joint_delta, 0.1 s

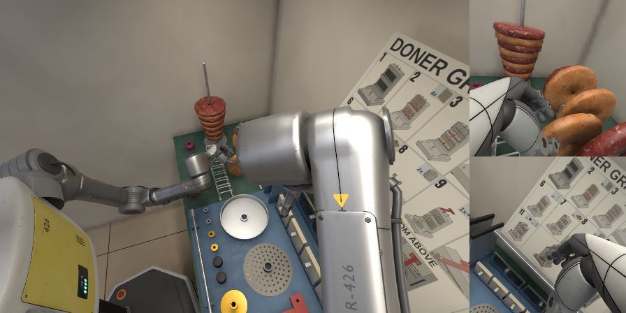R joints 89 59 -43 95 -107 100 -130, 621 -171 510, 0 0 -100, 100 0 0, 104, tips 9 -10 133, 25 112 135, 7 113 135, -11 113 131. L joints 16 13 -19 109 -28 -87 113, 664 280 143, 70 -17 -70, -21 -98 2, 33, tips 15 -26 134, 25 -75 135, 7 -76 135, -12 -76 131. Torso joints 689. Base. Camera 400 -318 899, 28 60 -75, 88 -46 -4

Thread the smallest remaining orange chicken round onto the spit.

R501500500499501501500500t500500500m500500500r500500500 L508503492463500525522501t500500501i500500499m500500500r500500500 T499 B500500500
